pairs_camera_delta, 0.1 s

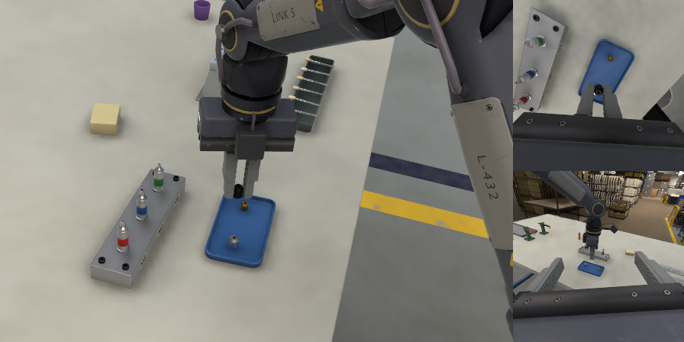R 301 -153 810, -99 13 -10, -17 -75 64, 110. L -23 20 860, -12 78 62, 98 0 18, 13. Camera 629, 11 -78 -62

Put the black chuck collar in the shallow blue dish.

R: position x=+0 y=+0 z=+0 rotation rx=+0.1 ry=+0.0 rz=+0.0 | L: position x=+7 y=+19 z=+16 rotation rx=-0.2 ry=+0.7 rz=-0.1 grip=-13
